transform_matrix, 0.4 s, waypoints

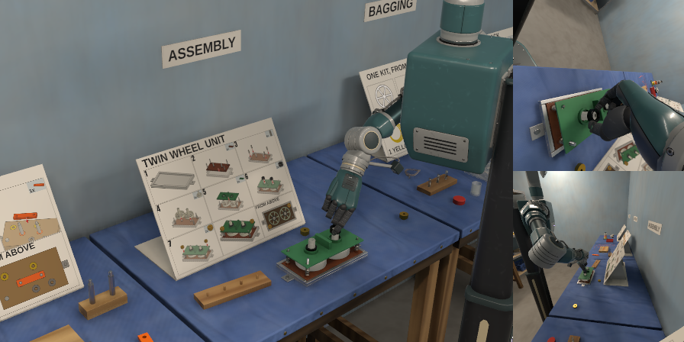R 305 -87 88, 30 10 -95, -34 94 -1, 12, tips 15 27 124, 15 65 126, 7 45 64, -10 43 57, -22 41 52. Base. Camera -258 1300 980, 44 -78 -45, -87 -50 1
matrix: -0.892 -0.340 0.300 0.305 -0.325 0.941 0.099 -0.087 -0.316 -0.009 -0.949 0.088; gripper: 0.012; thumb: 0.015 0.027 0.124; index: 0.015 0.065 0.126; middle: 0.007 0.045 0.064; ring: -0.010 0.043 0.057; little: -0.022 0.041 0.052
base: 0.000 0.000 0.000

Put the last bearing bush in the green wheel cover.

matrix: -0.889 -0.339 0.308 0.305 -0.320 0.941 0.112 -0.087 -0.328 0.001 -0.945 0.074; gripper: 0.000; thumb: 0.016 0.035 0.122; index: 0.016 0.056 0.123; middle: 0.006 0.045 0.065; ring: -0.010 0.041 0.058; little: -0.021 0.040 0.052
